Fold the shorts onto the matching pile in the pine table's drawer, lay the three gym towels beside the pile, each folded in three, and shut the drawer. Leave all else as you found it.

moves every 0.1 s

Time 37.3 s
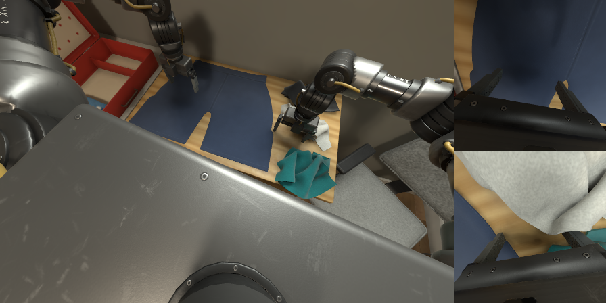C567 R564639329500600500591500458110e610558294 L454621378500600500591500458110e404528353 E525567

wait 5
R500499500 L500499500
R500494500e500495500 L500494500e500495500
R500487500e500487500 L500487500e500487500
R500479500e500479500 L500479499e500479500
R500473499e500475500 L500473499e500475500
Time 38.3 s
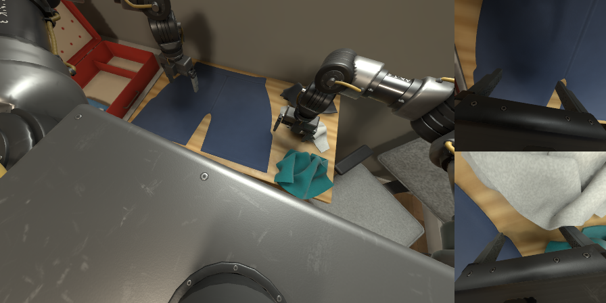C567 R564639329500600500591500458110e610557294 L454621378500600500591500458110e404528353 E525567

R500472499e501474500 L500471499e500474499
R500478500e500478500 L500477500e500479500
R500478500e500479500 L500479500e500479500
R500478500e500478500 L500479500e500478500
R500478500e500478500 L500478500e500478500
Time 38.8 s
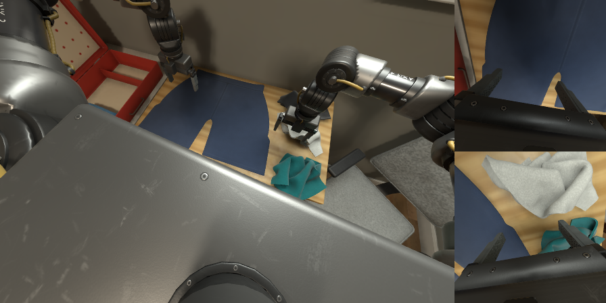C567 R564638329500600500591500458110e610557294 L454620378500600500591500458110e404527353 E525567

R500479500e500479500 L500478500e500479500
R500481500e500481500 L500481500e500481501
R500489500e499486500 L500489500e501486501
hold
hold
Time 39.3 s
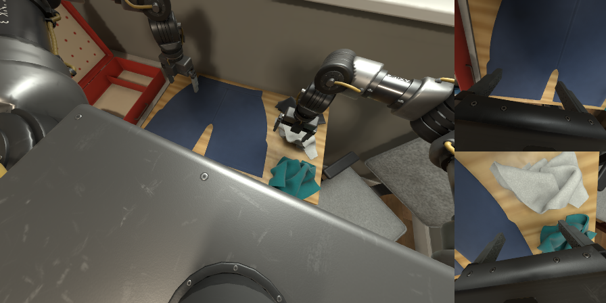C567 R564639329500600500591500458110e610558294 L454621378500600500591500458110e404528353 E525567

hold
hold
hold
hold
B495500500
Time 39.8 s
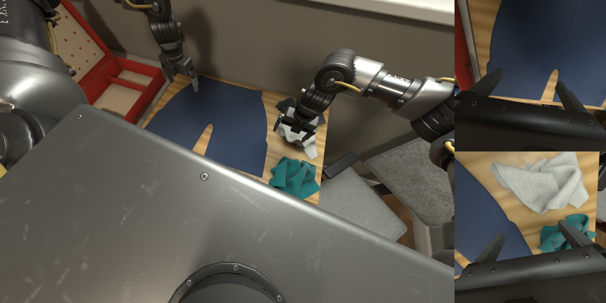C567 R564639329500600500591500458110e610557294 L454621378500600500591500458110e404528353 E525567

B487500501
B477500503
B468500504
B459500504
B451500505
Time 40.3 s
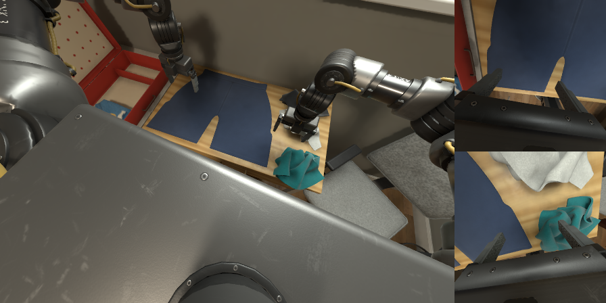C567 R564639329500600500591500458110e611557296 L454621378500600500591500458110e405528356 E525567

B445500506
B440500506
B436500507
B432499507
L500499498 B432499508
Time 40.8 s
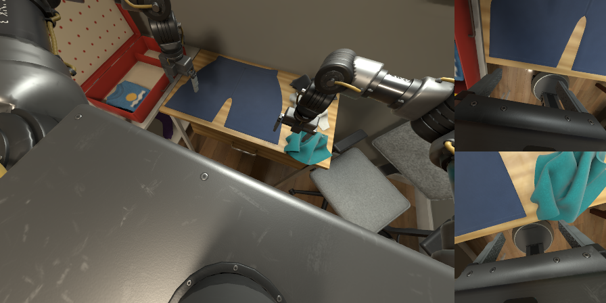C567 R564639329500600500591500458110e612557297 L454621378500600500591500458110e406528357 E525567

B431499506
B433500505
B436500505
B440500506
B444499507
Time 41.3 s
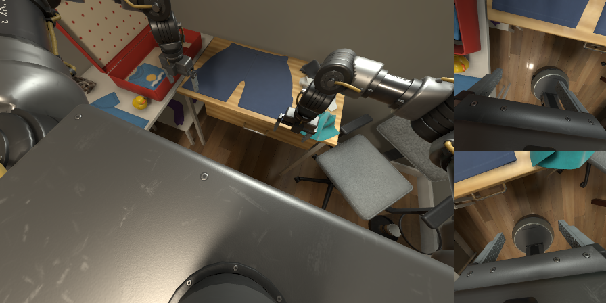C567 R564639329500600500591500458110e610557294 L454621378500600500591500458110e404528354 E525567

B451500506
B459500503
B467500502
B475500503
B485500502
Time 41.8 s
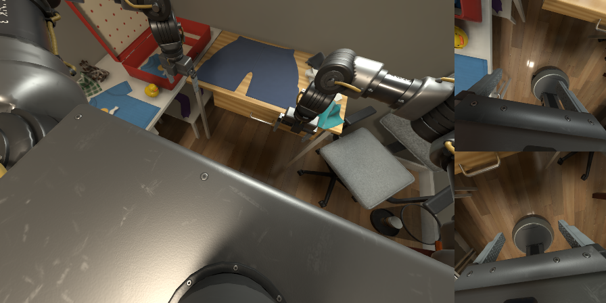C567 R564639329500600500591500458110e610557295 L454621378500600500591500458110e404528354 E525567

hold
hold
L501501502
hold
hold
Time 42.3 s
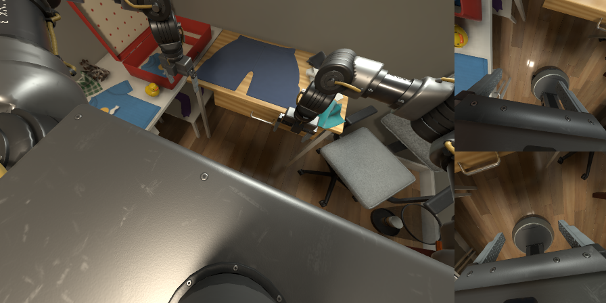C567 R564639329500600500591500458110e610557294 L454621378500600500591500458110e404528353 E525567

hold
hold
hold
hold
hold
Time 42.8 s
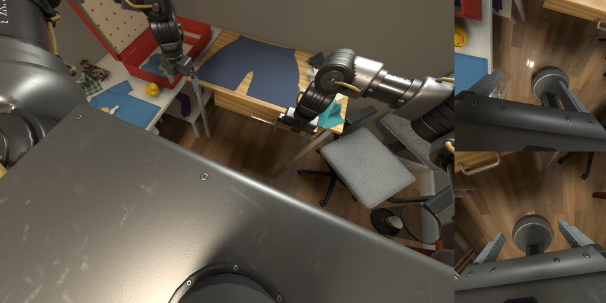C567 R564639329500600500591500458110e610557294 L454621378500600500591500458110e404528353 E525567

hold
E490490
E467467
E442441
E430429
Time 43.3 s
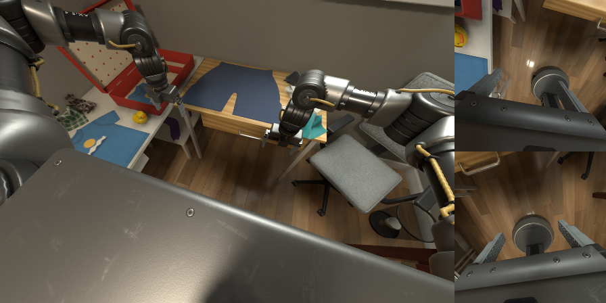C558 R549641335500600500596500472110e600560307 L433623367500600500596500472110e387530334 E516558

E441440
hold
hold
hold
hold
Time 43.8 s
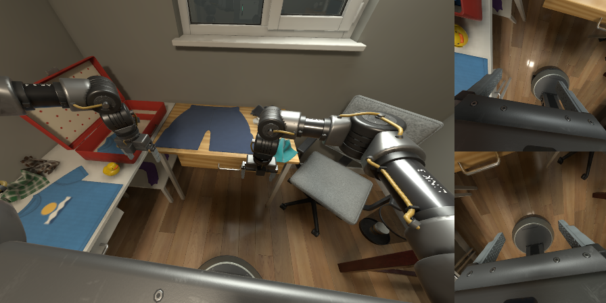C548 R532644339500600500599500488110e586563320 L412626351500600500599500488110e372533312 E507549

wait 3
R504500501500498500500 L504503500502503500500
R509500501501496500500e508492499 L508506500504506500492
R515500502501494500500e513486498 L512511501507510499500
R519499502502492499500e513484498 L516514502509513499487
R521499501502491499500e515482497 L518516502510514499500
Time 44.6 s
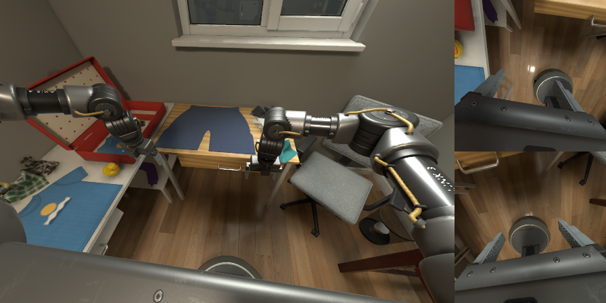C548 R537645340501600501600499497110e591558320 L416631352501600509597501476097e372536312 E507549

R521499501502491500500e517483496 L519516503510515499495
R522500501501491500500e517487495 L519516504510515499500e500507502
R522499500501491499500 L520516504510514499495e502514504
R523499499502491499500 L522517504510514499500e503516505
R523500498502491499500 L522518505510514499495
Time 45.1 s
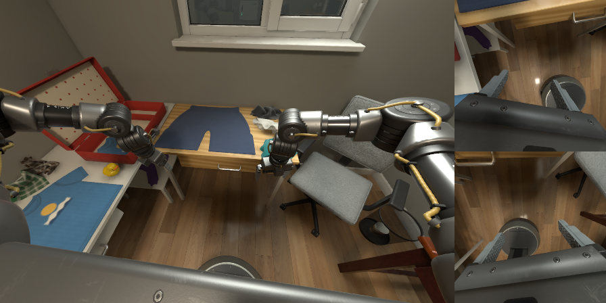C548 R549644340501600505599498513110e600552317 L427640354507597525587506452087e373542314 E507549

R523499498502491500500 L522517506510515499500
R523499498501491500500 L523518506510515499495
R524500497501491499500 L523519506510514499500
R524500497502491499500 L524519506510514499495
R524499497502491499500 L524519506510515498500
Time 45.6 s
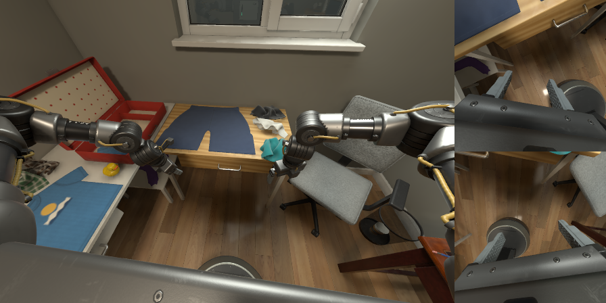C548 R560644339501600507596497527110e611552312 L437648357515592537574514434072e376552317 E507549

R524499496502492499500 L525518506510515499495
R525499495501492499500 L525519507511514501500e511522506
R525499495501493499500 L525519507511512502496e513521508
R526499495502494499500 L526520508512512504500e516523509
R526499494502495499500 L526520509512512505496e518528507
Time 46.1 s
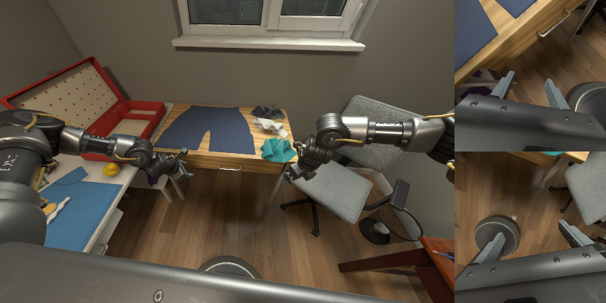C548 R574643337502599511591494542110e622550305 L452659361524583550554531422063e382563321 E507549

R526499492501495499500 L527521510513511505500
R526499491501495499500 L527521511513511505496
R527499491502495499500e522496480 L528521512513511505500e520532503
R527498491502495499500e522495479 L530521513513511505496e521534501
R527498490501496499500e521496478 L531522513512511505500
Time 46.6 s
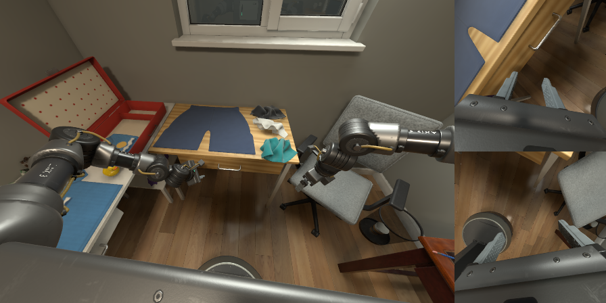C548 R587643333502599514586491550110e633549295 L466670367528573562534553422051e392579323 E507549

R528498488501496499500 L531523514513511506495e530529503
R528499488502495499500 L532523514513511506500e531531500
R528498487502495499500 L533523515513511505496e531534496
R529498486501495499500 L533523516513512505500e533534495
R529498486501495499500 L534524516513512505496e535534492
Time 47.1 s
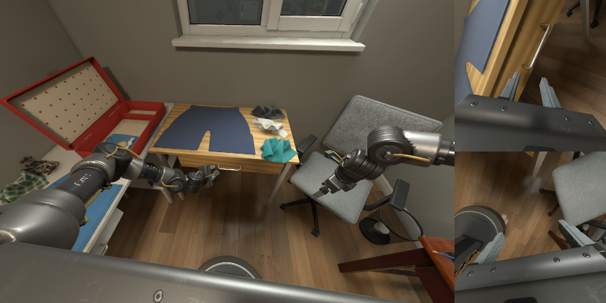C548 R602642326502598517582488556110e644548281 L482682374534562571513571431042e408595323 E507549

R529498485501495499500 L535524516513512506500e541531492
R529498485502495499500 L535523516512511506500e542529490
R525499488502496500500 L529519514510509504500
R518499491501497500500 L521514510508506503500
R509499496 L511507506
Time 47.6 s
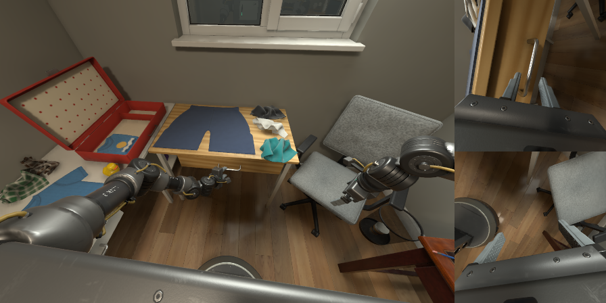C548 R615641320501598520577486562110e652549266 L497693382542551575495584445038e427609318 E507549

R502499499 L503503502501501500497
L499501501500501500497
hold
L500499500500500500500
hold
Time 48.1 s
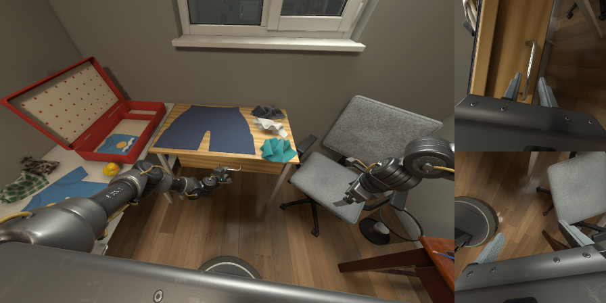C548 R616641319502598520577486563110e653549265 L499694382542551575494584446035e429610318 E507549

L500500500
hold
hold
hold
L502501503
L504503506500500500497
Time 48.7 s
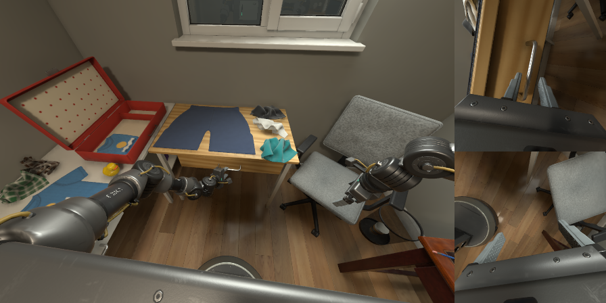C548 R616641319502598520577486563110e653549265 L499694383542551575494584446035e429610318 E507549

L506506509
L508508511
L509509513
L509509513
L507507511
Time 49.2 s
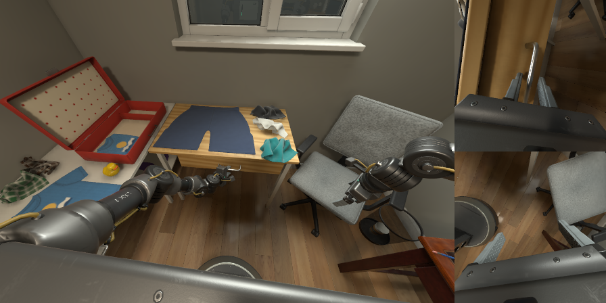C548 R616641319502598520577486563110e653549265 L503698389543551575494584446032e439614315 E507549

L505505508
L502502504500500500497
L501501501500500500497
L499500500
L500500500500500500471
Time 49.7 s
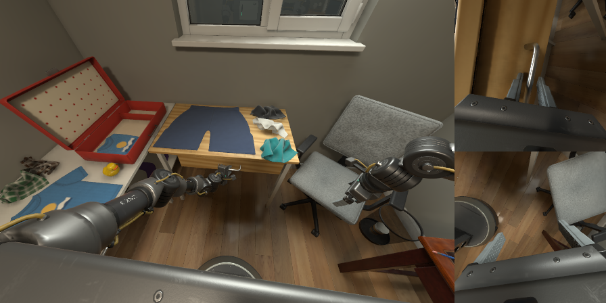C548 R616641319502598520577486563110e653549265 L504700391543551575494584446029e443616313 E507549

hold
hold
hold
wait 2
L499501493
L499501487499500501500
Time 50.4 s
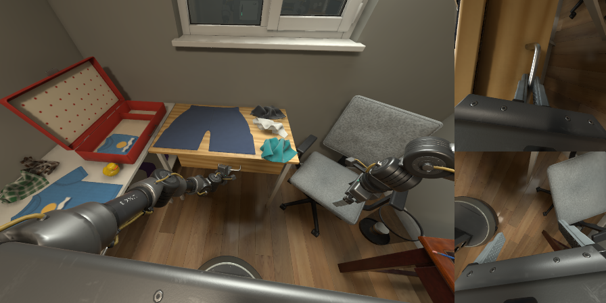C548 R616641319502598520577486563110e653549265 L504699390542551575495584446012e442615313 E507549

L498501479498500501500
L497502473
L497502470497501501500e482495505
L497502471497501501500e485495505
L497502473497501501500
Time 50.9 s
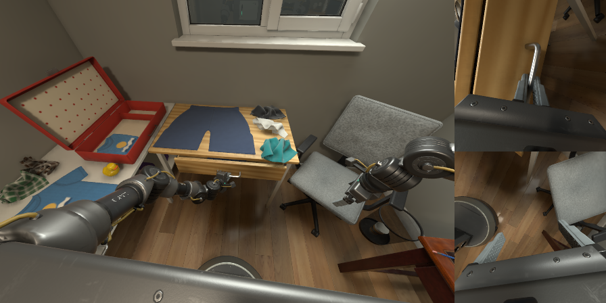C548 R616641319502598520577486563110e653549265 L503699377542553574495583444012e433614315 E507549

L497502472497501501500
L497502471497501501500e483505494
L496502470497500501500
L496503470496500501500
L496503471495500501500
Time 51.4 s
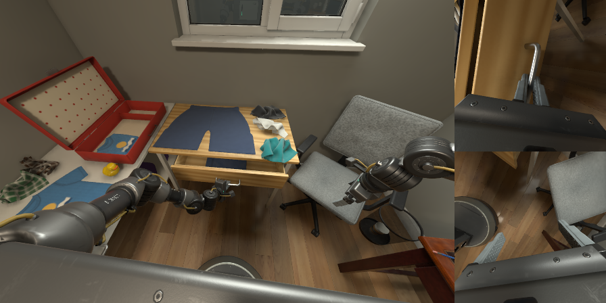C548 R616641319502598520577486563110e653549265 L502699364542556572494580441012e426615313 E507549

L496503470495501501500
L496503469495501501500
L496503469495501502500e492499499
L496503470494500502500
L496503471495500502500
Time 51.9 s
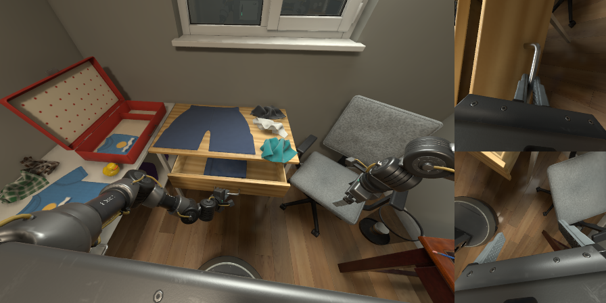C548 R616641319502598520577486563110e653549265 L500700349542562567494575434012e421615312 E507549

L496503470495501502500
L496503469494501502500
L495503469493501502500
L495503469494501502500e488507489
L495503469494501502500
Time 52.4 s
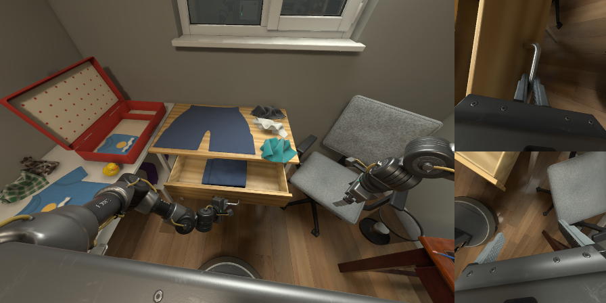C548 R616641319502598520577486563110e653549265 L499700334541568561493569428012e416617308 E507549

L495503468493500502500
L495503470493500502500
L496503475494501502500
L496503481496501502500
L497503489
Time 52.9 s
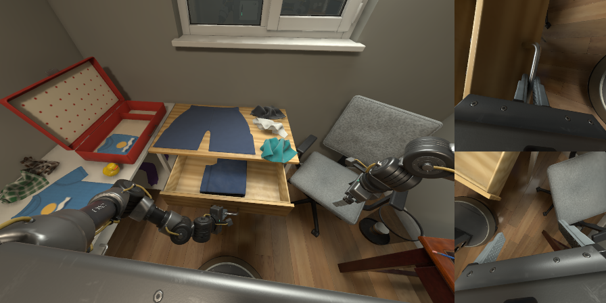C548 R616641319502598520577486563110e653549265 L498700321541573555493562422012e412620305 E507549

hold
hold
L497503494
L497503491
L497503488
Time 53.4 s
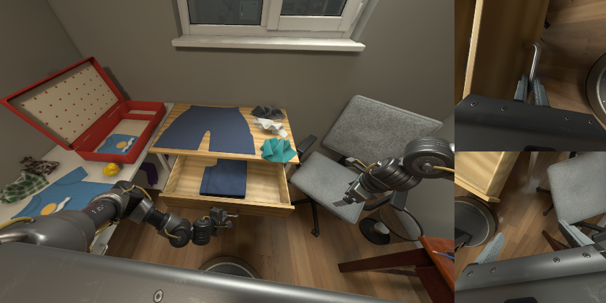C548 R616641319502598520577486563110e653549265 L497700319541573555493562422012e412620304 E507549

L497503489
L497503492
hold
hold
L497503494
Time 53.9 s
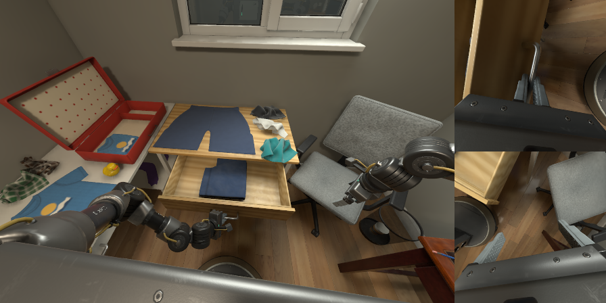C548 R616641319502598520577486563110e653549265 L497700317541573555493562422012e413621303 E507549

L497503491
L497503488e496506492
L497503489e494507490
L497503492e496504493
hold
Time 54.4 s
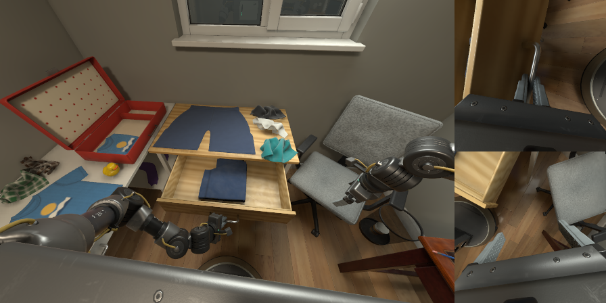C548 R616641319502598520577486563110e653549265 L497700313541573555493562422012e412624300 E507549

hold
hold
hold
L497503495
L497503491
L496503488
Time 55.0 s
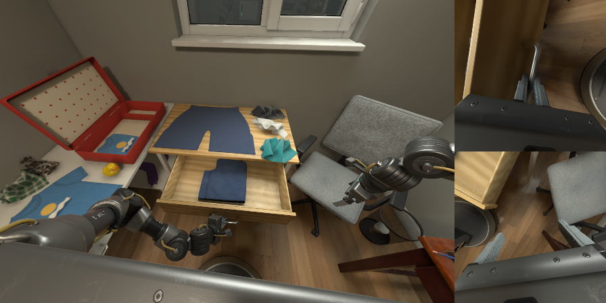C548 R616641319502598520577486563110e653549265 L496700311541573555493562422012e412624299 E507549

L496503489e496505491
hold
L497503496
hold
hold
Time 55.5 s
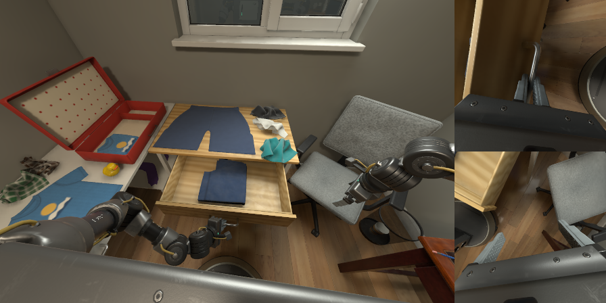C548 R616641319502598520577486563110e653549265 L496700309541573555493562422012e411626296 E507549

hold
L497503495
L496503491
L496503488
L496503489e496505491
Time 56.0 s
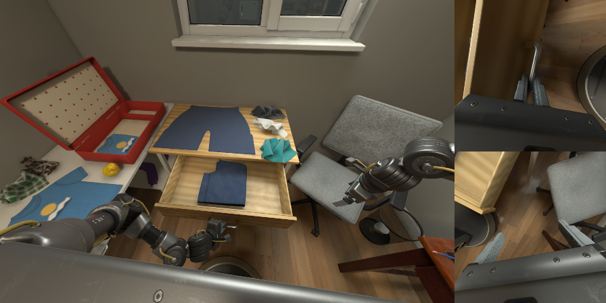C548 R616641319502598520577486563110e653549265 L496700307541573555493562422012e411627295 E507549

hold
L497503496
hold
hold
L497503495
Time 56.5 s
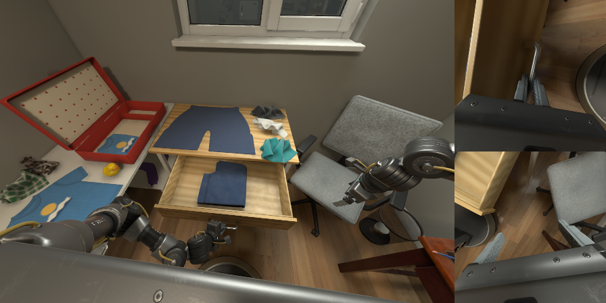C548 R616641319502598520577486563110e653549265 L496700305541573554493562422012e411628293 E507549

L496503491
L496503488
L496503489e496505491
Le496504492
hold
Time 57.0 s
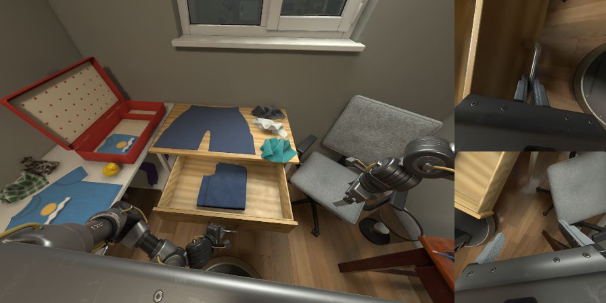C548 R616641319502598520577486563110e653549265 L496700302541573555493562422012e411630290 E507549

hold
hold
L496503495
L496503491
L496503488
L496503489
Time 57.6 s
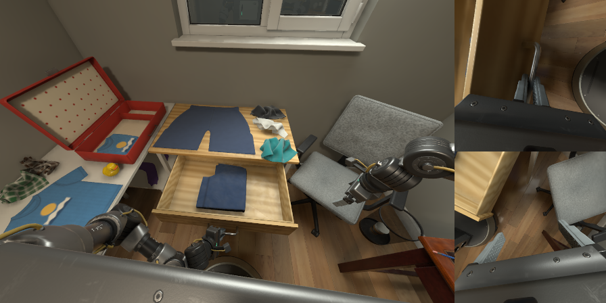C548 R616641319502598520577486563110e653549265 L495700299541573555493562422012e411631288 E507549

L496503493
hold
hold
L496503495
L496503491e496503491
L496503488e495505486
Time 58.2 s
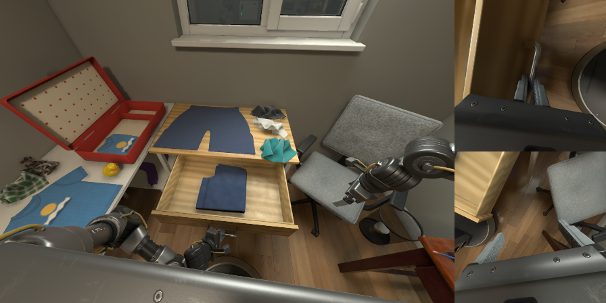C549 R616641319501598520577486563110e653549265 L495700297541573555493562422012e411632286 E507549

L495503484e495506485
Le496505489
hold
hold
L496503488
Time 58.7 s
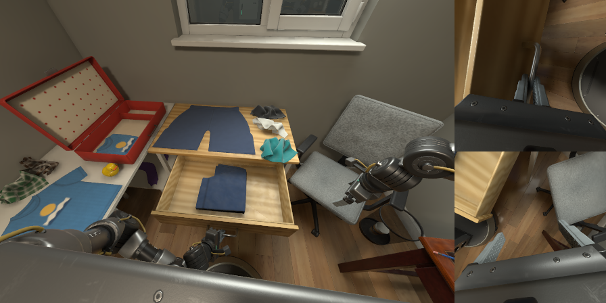C549 R616641319501598520577486563110e652549264 L495700297540573556493563423012e410633282 E507549

L496503492
L497503496
L497503500
hold
hold
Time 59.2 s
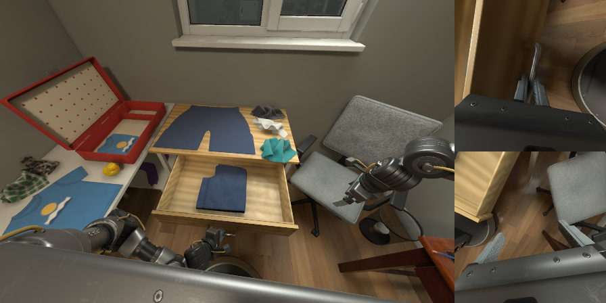C548 R616641319502598520577486563110e653549265 L495700298541573555493562422012e409633284 E507549

hold
R496499500499497499500
R493499501498494499493
R489498502498490499500
R486498502497487498487
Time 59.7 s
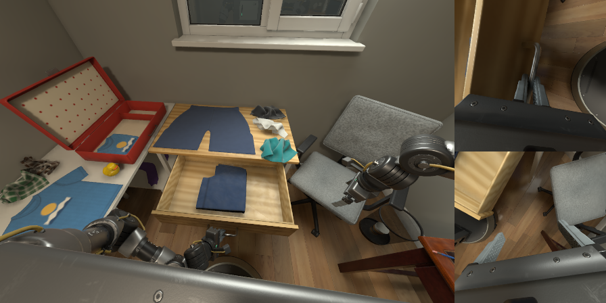C548 R614641320501598518573486567110e652548268 L495700298541573554493562422012e409633284 E507549

R485498502497485498500
R484498502496485498496
R485498502496485498500
R485498502496485499495
R485498502496485499500
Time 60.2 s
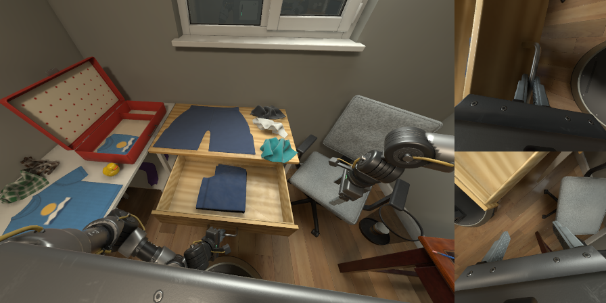C548 R606640321500599512550490586088e647547276 L495700298541573554493562422012e409632284 E507549

R485498502496485498495
R485498502497485498500
R485498502497486499497e490493515
R488498501497488499500
R491498501498491499500
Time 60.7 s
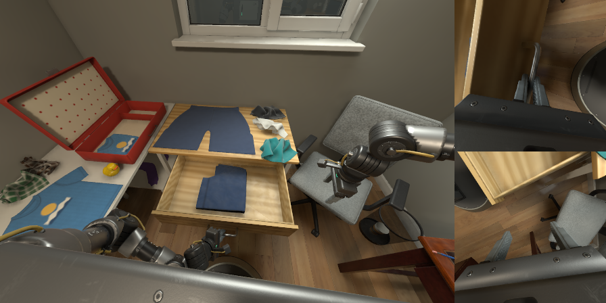C548 R599639321500600507528494596080e642545284 L495700298541573554493562422012e409632284 E507549

hold
hold
hold
L497503508
L498503517
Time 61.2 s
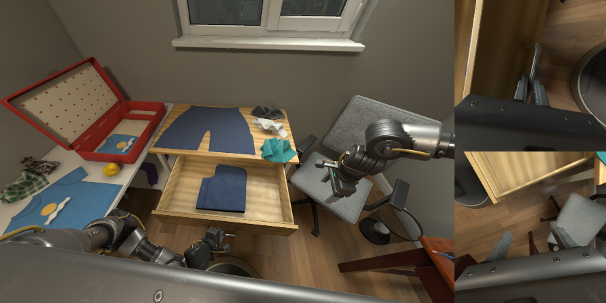C548 R598639321501600505522495597080e641544285 L495700298541574554493562422012e409632285 E507549

L499503530
L499504538501501502500e497487522
L500504543e498486523
L499504543e499488520
L499504541503501502500e501490516
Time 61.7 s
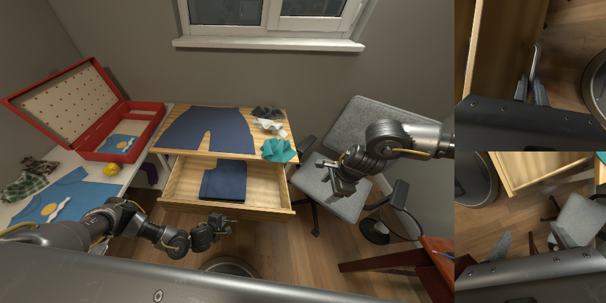C548 R598639322501600506523494597080e641544285 L497700316541573554493562422012e408626294 E507549

R499500501 L499504541505501502500
L499504542506501502500
L500503542507500502500
L500503542507500502500
L500503542507501501500e511495511
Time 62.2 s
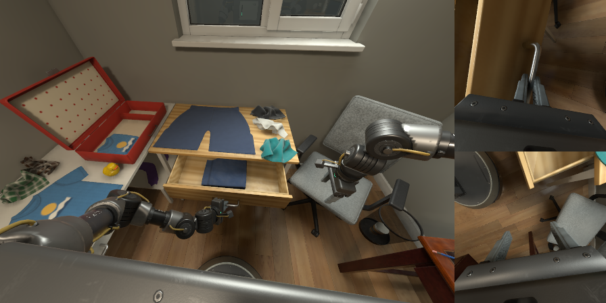C548 R597639322501600506523494597080e641544285 L499700336541567561493569428012e411624299 E507549

L500503542507501501500e512495512
L500503541507501501500e512496511
L500503540506501502500
L501503541505500502500
L501503541505500502500
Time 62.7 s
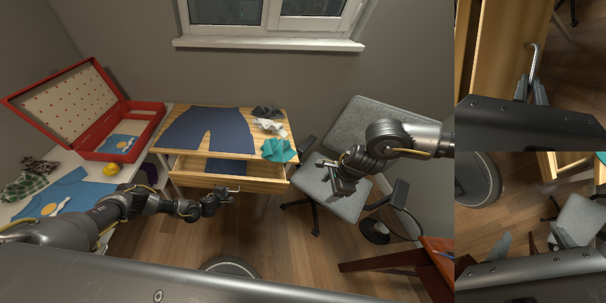C548 R597638322501600506523494597080e641544286 L501700356542560568494577436012e418622304 E507549

L501503539506501501500
L500503532505501501500
L499503524
L498503514502500502500
hold
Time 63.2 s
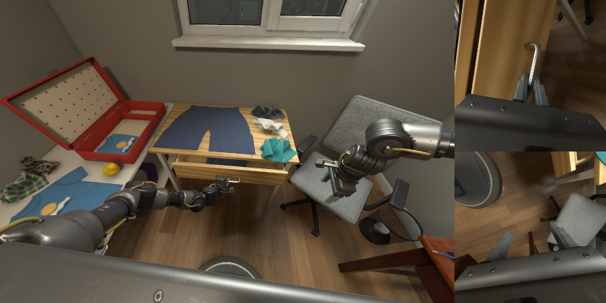C548 R597638322501600505523495597080e641544285 L502699370542555572494581441012e424622306 E507549

hold
hold
L497503501500501502522
hold
hold
hold
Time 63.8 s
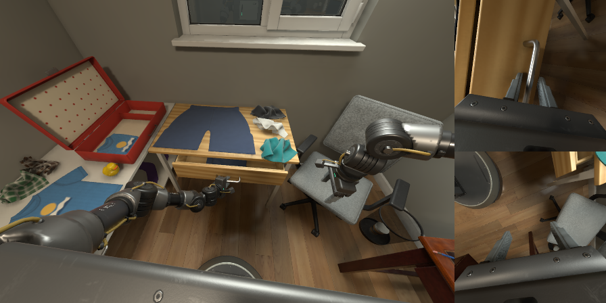C548 R597638321501600505523495597080e641544285 L501700370541555572493581442034e424622306 E507549

L500500500500500500500
hold
L498497496
L494492489e487495502
L489486482500500500506e478493502
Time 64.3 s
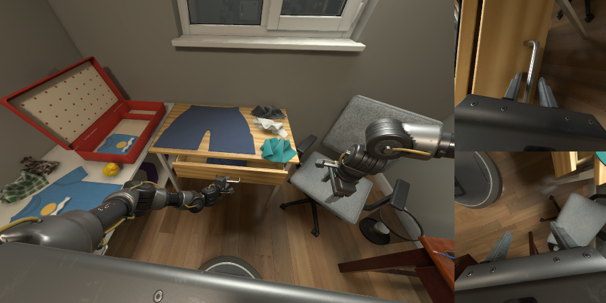C548 R597639321501600505523495597080e641544285 L500699368541556572493581442034e422621306 E507549

L484481476499499500500e471491501
L482479475495497500503
L481479479491494499500
L480480484488491498500
L479481485486490498500
